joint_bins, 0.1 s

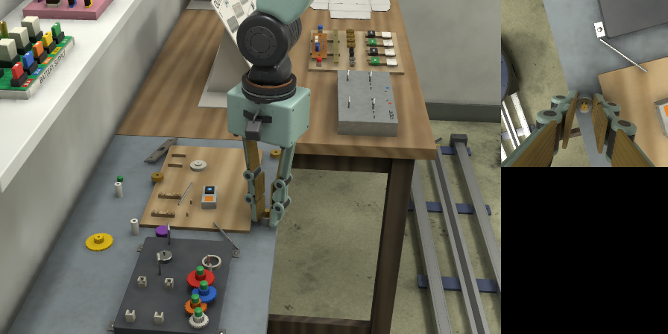R joints 14 32 125 1 23 -82, 619 -143 32, 0 0 -100, 92 -38 0, 22. Torso joints 28. Base. Camera 542 870 759, 9 -84 -53, -99 -10 0

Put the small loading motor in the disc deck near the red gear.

128 127 128 128 130 128 0 128 128 128 128
